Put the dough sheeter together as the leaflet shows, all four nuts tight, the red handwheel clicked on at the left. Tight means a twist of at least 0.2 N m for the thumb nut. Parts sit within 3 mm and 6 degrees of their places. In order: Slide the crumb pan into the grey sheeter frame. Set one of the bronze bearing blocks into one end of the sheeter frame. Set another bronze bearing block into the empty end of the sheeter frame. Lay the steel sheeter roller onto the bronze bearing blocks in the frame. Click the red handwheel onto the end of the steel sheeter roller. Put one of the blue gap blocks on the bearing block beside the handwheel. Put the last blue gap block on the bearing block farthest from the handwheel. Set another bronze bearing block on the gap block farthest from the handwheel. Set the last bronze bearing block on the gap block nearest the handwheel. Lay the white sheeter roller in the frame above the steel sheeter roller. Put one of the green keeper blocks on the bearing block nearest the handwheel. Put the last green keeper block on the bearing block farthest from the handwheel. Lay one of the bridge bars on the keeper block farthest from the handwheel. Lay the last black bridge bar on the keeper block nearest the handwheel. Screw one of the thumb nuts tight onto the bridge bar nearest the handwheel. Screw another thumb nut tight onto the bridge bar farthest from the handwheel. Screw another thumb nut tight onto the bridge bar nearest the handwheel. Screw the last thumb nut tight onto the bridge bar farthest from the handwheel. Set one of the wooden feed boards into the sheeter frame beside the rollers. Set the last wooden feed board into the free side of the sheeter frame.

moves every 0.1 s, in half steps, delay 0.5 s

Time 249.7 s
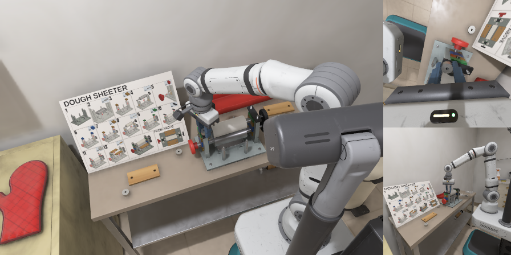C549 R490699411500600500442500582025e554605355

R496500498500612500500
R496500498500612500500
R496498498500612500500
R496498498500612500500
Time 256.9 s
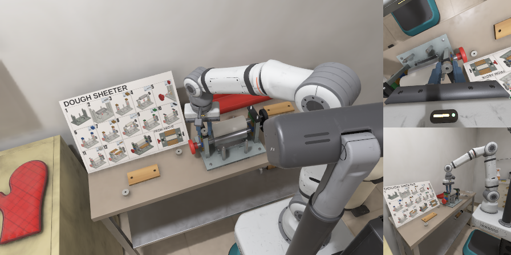C549 R490699411500600500401500512024e554605354

R500500500498612502500
R500500498498612500500
R500500498500610500500
R500500496500610500500
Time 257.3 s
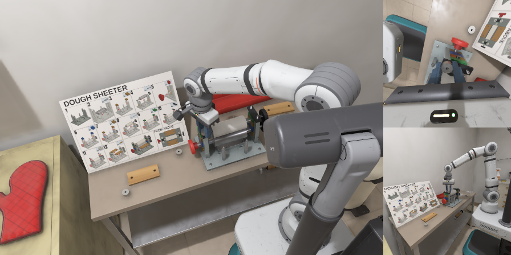C549 R489699411500600500451500587024e554605354

R500500496498612500500
R498500496498612500500
R498500496500610500500
R499500494500610500500
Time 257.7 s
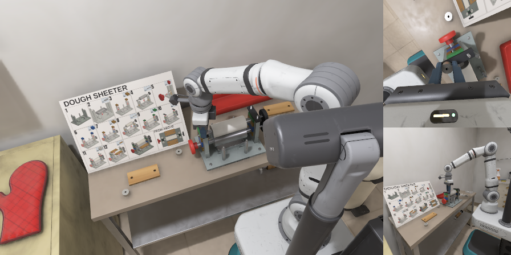C549 R489699411500600500523500597023e554605355

R497500494498610500500
R497500494498610500500
R497500494500610500500
R495498494500612500500
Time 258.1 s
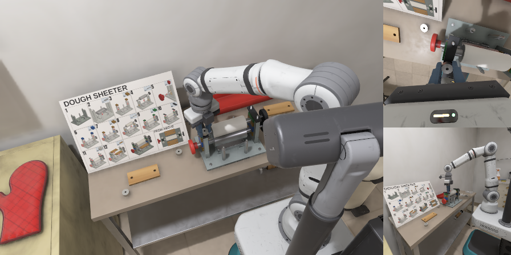C549 R490699411500600500588500548023e554605355

R494498496500612502500
R494498496500610502500
R492498495500610502500
R492498495500610502500
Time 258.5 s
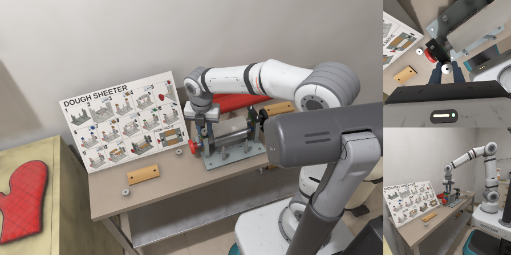C549 R490699412500600500595500468023e554605355

R492498497500604502500
R492498497500564502500
R492498499500522502500
hold
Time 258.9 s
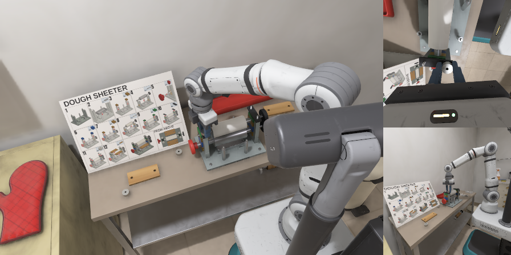C549 R490699411501600500540499408023e554605355

hold
R498500500500500500500
hold
hold
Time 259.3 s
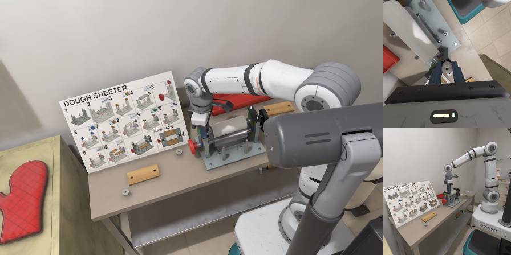C549 R490699411501600499471499404023e554605355

hold
R500500500500500500500
hold
hold
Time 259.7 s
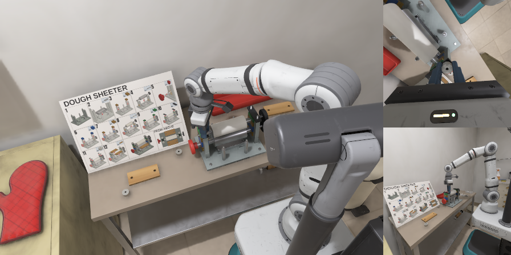C549 R490699411501600499470500405023e554605354

hold
R500500500500500500510
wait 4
R498500500500468502500
R494498500500424502500
R494498500500398500500
R498500500500390500500
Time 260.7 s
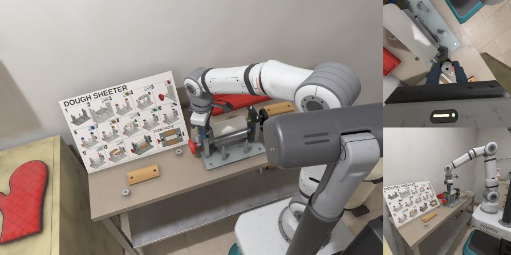C549 R490699411501600499470500405033e554605354

R500500500500390500500
R500498500500390500500
R500500500500390500500
R500500500500390500500
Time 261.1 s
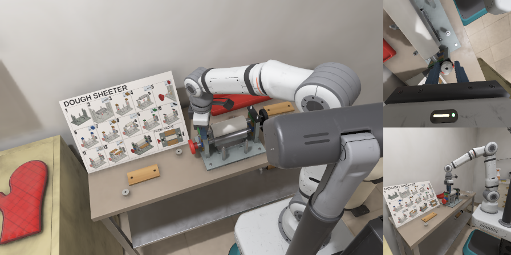C549 R489699411500600499506499400033e554605355

R500500500500388500500
R500500500500388500500
R500500500500390500500
R500498500500390500500
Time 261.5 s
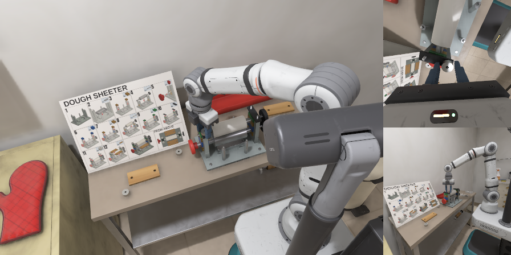C549 R489699411500600500571500430033e554605355

R500498498500390500500
R500500500500390500500
R500500500500390500500
R500500500500390500500
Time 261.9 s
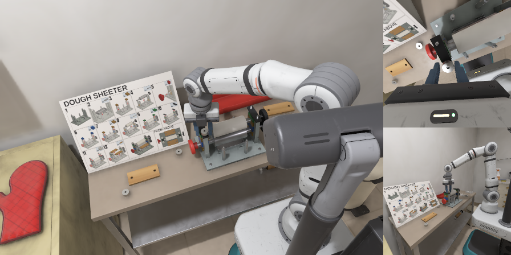C549 R489699411500600500600500506033e554605355

R500500500500390500500
R500500500500388500500
R500500500500388500500
R500500500500390500500
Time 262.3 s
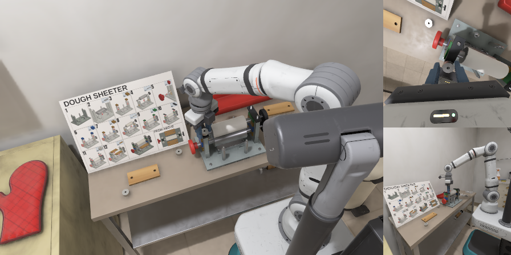C549 R489699411500600500554500584033e554605355

R500500500500390500500
R500500500500390500500
R500500500500390500500
R500500500500390502500
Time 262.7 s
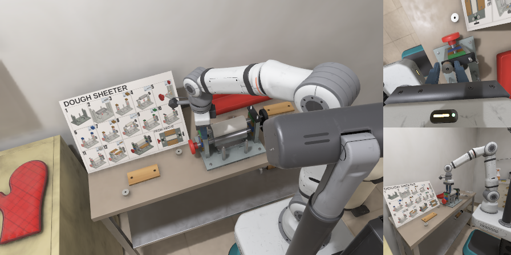C549 R489699411500600499484501599033e554605355

R500498500500390502500
R502498500500390500500
R500500500502418500500
R500500500500462500500
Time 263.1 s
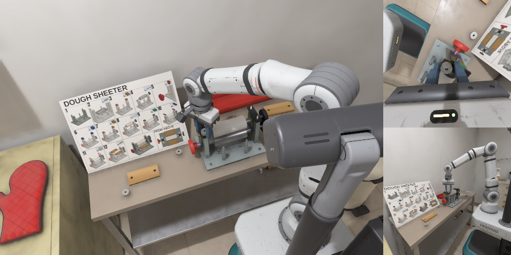C549 R489699411500600499416501554033e554605355

hold
R500500500500500500467
hold
hold
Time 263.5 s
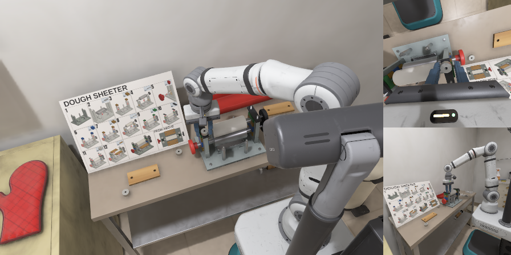C549 R489699411500600499403500475033e554605355

hold
hold
hold
R496500498500544502500
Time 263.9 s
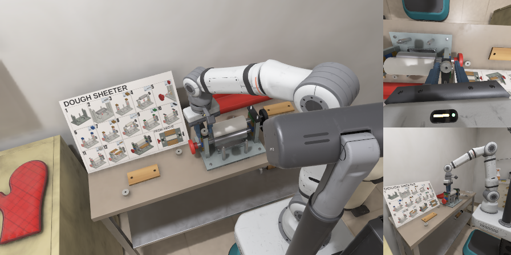C549 R489699411500600499409500459033e554605355

R496500498500588500500
R496500498500602500500
R496500498500604500500
R496500498500604500500
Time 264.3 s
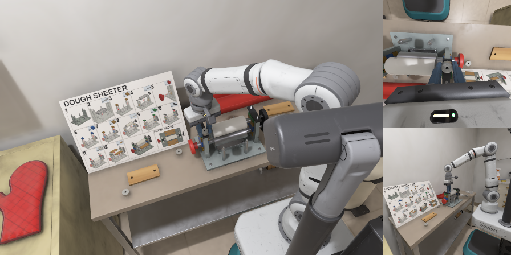C549 R490699411500600499409500459023e554605355

R496500498500604500500
R496500498500606500500
R496500498500606500500
R496500498500604500500
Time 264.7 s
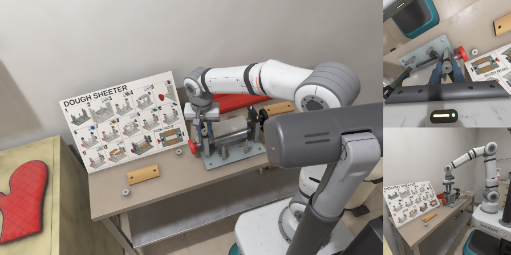C549 R490699411500600499402500517023e554605355

R496500498500604500500
R496500498500604500500
R496500498500604500500
R496498498500604500500
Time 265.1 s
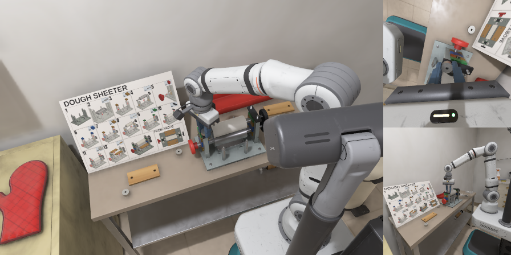C549 R490699411500600499443501582023e554605355

R496498498500604500500
R496498498500604500500
R496498498500606500500
R496498498498606500500
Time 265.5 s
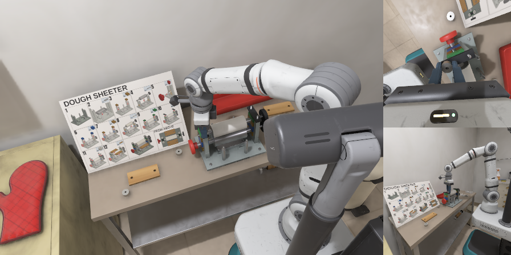C549 R490699411500600499516501599023e554605354

R496498498498604500500
R496498498500604500500
R496498498500604500500
R496498498500604500500
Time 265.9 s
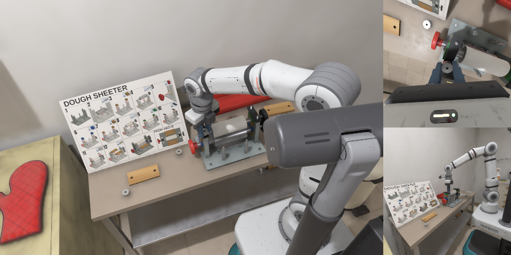C549 R490699411500600500581500559023e554605354

R496498498498604500500
R496498498498604500500
R496498498500606500500
R496498498500606500500
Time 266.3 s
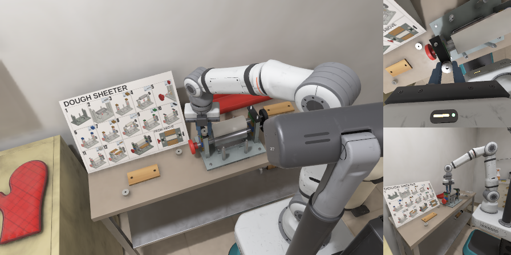C549 R490699411500600500599500486023e554605354

R496498498500604500500
R496498498500604500500
R496498498500598500500
R496498498500562500500
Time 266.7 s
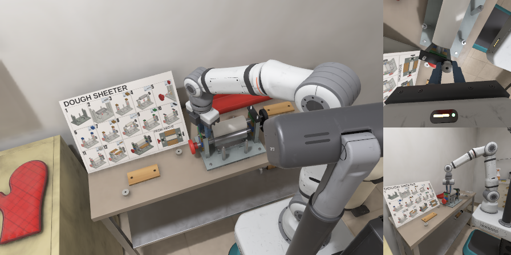C549 R490699411500600500561500420023e554605355

hold
hold
hold
R500500500
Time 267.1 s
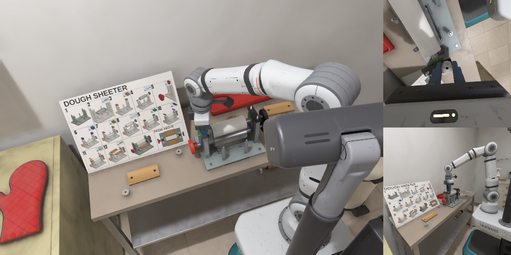C549 R490699411500600500488500401023e554605355

hold
hold
hold
R500500500500500500510
hold
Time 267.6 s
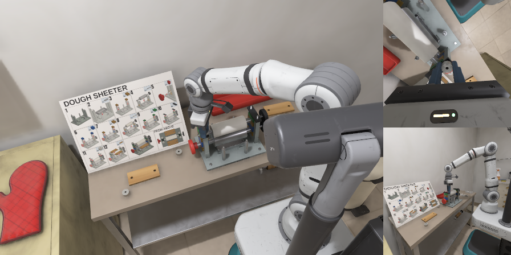C549 R490699411500600500471500404023e554605355

hold
hold
R498498498500484500500
R498498498500442500500
R498498500500406500500
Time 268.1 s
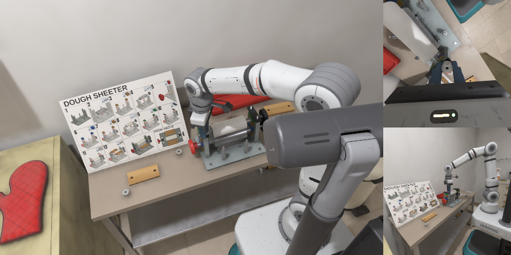C549 R490699411500600500471500404025e554605355

R498498500500392500500
R498500500500388500500
R500500500500388500500
R500500500498390500500
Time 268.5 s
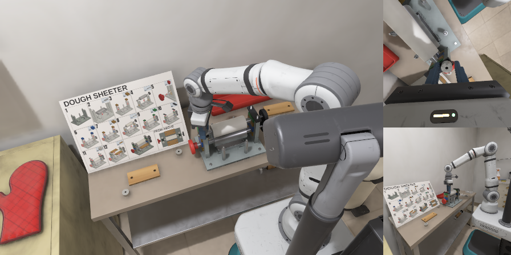C549 R490699411500600500481500402033e554605354

R500500500498390500500
R500500500500390500500
R502500500500390502500
R500500500500390500500
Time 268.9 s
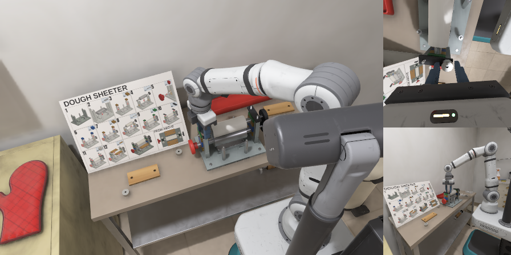C549 R489699411500600500558500419033e554605355

R500500500500390500500
R500500498500388500500
R502498500500388500500
R500498500500390500500
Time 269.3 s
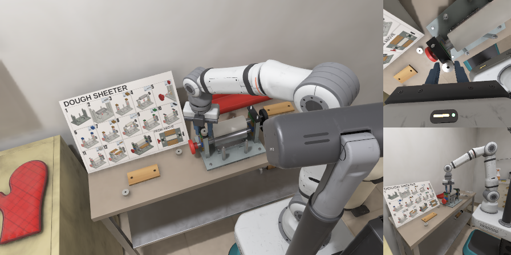C549 R489699411500600499599500488033e554605355

R500500500500390500500
R500500500500390500500
R500500500500390500500
R500500500500390502500
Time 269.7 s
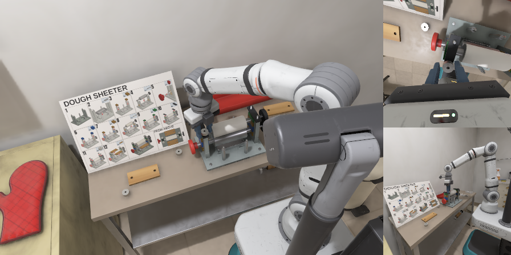C549 R489699411500600499575500566033e554605355

R500500500500390502500
R500500500500390500500
R500500500502388500500
R500500500502388500500
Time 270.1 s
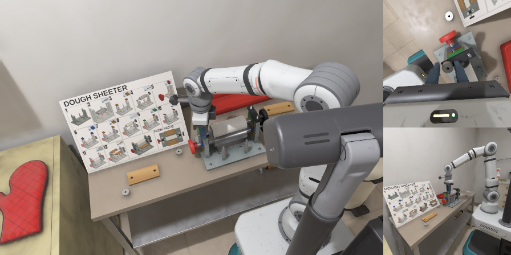C549 R489699411500600499502501600033e554605355

R500498500500390500500
R500500500500390500500
R500500500500390500500
R500498500500408500500
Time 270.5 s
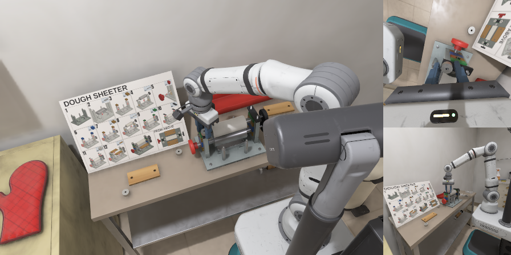C549 R489699411500600499420500560033e554605355

R500500500500450500500
hold
hold
R500500500500500500467
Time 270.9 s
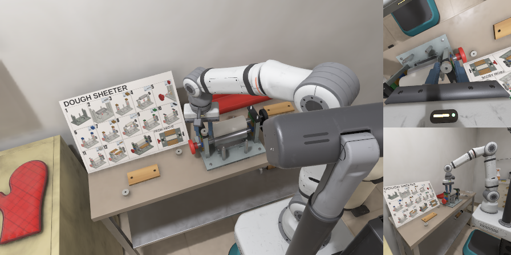C549 R489699411500600500402500481033e554605355

hold
hold
hold
hold
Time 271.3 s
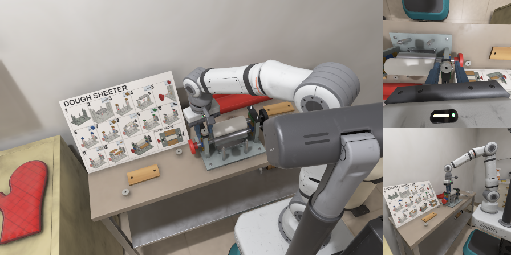C549 R489699411500600500408500460033e554605355

hold
hold
hold
R496498500500544502500
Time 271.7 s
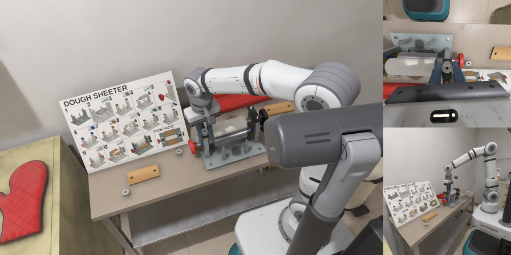C549 R490699411501600500409500460023e554605355

R496498500500588502500
R496498500500604500500
R496498500500604500500
R496498500500604500500
R496498500500606500500
R496498498500606500500
R496498498500606500500
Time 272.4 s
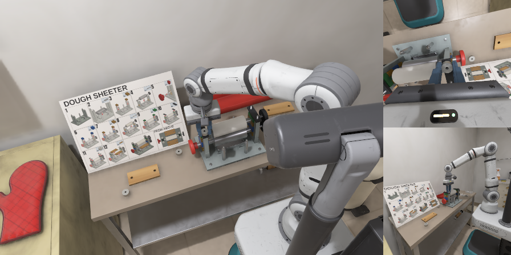C549 R490699411500600499400500490023e554605355

R496498498500606500500
R496498498500606500500
R496498498500604500500
R498498498500604500500
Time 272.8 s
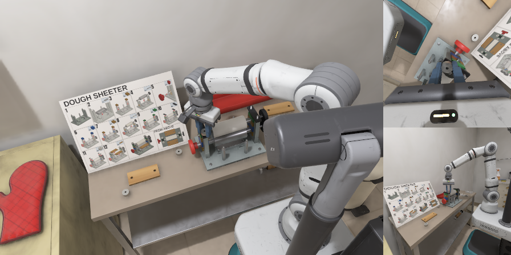C549 R490699411500600499429501570023e554605355

R498498498500606500500
R498498498500606500500
R496498498500606500500
R496498498500606500500
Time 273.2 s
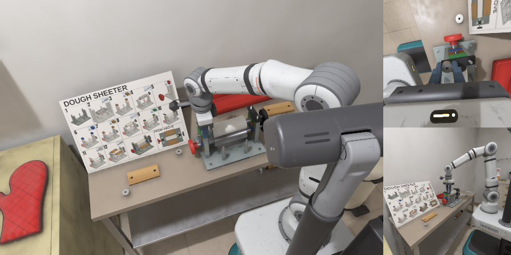C549 R490699411500600499500501600023e554605355

R496498498500606500500
R496498498500604500500
R496498498498604500500
R496498498498606500500
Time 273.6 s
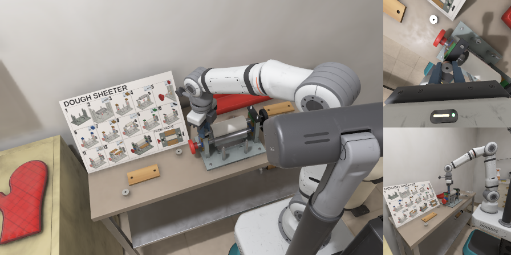C549 R490699411500600499563501578023e554605355

R496498498498606500500
R496498498500602500500
R496498498500586500500
R496498498498568500500
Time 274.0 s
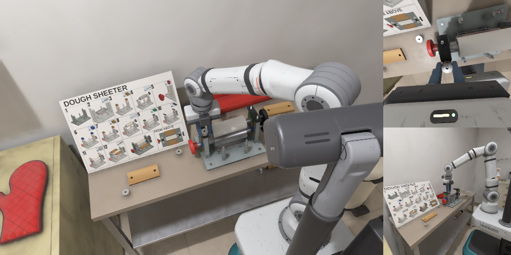C549 R490699411500600500599500511023e554605354

R496498498498560500500
R496498498500558500500
R496498498500556500500
R496498498500556500500
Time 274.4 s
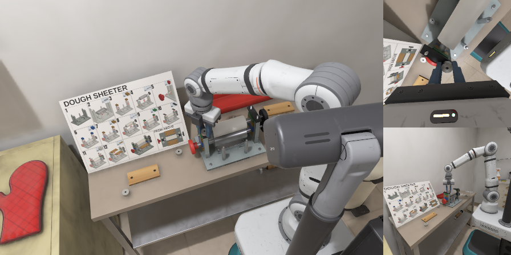C549 R490699411500600500573500432023e554605354

R496498498500558500500
R496498498500558500500
R496498498500558500500
R496498498500556500500
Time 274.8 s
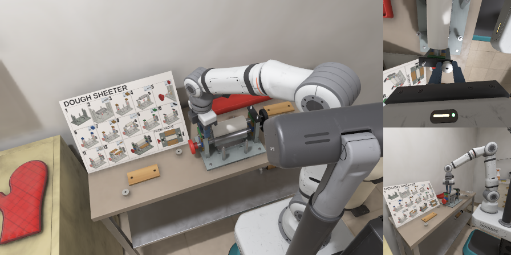C549 R490699411500600500542500409023e554605355

R496498498500544500500
R500500500500488500500
hold
R500500500500488500500
